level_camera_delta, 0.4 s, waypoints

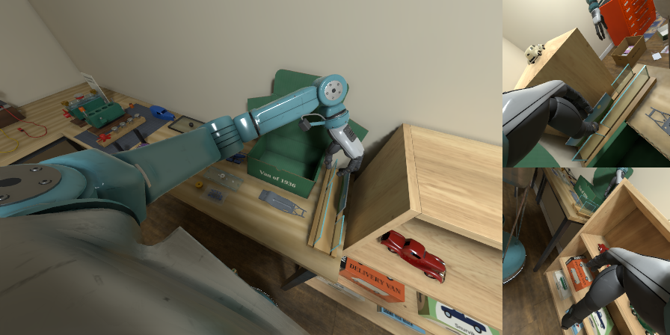R 431 474 -228, 0 100 1, -8 -1 100, 96, tips 15 -12 123, 21 106 124, 4 106 125. L 251 385 318, 0 100 -1, -77 0 64, 19, tips 15 -29 125, 21 -63 126, 4 -63 125. Base. Head 35 50. Camera 1335, 0 77 64, 100 0 0

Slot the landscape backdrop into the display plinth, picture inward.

R500500500 L565534497500479499497t500497500i500501500m500501500 B500500500 E499500
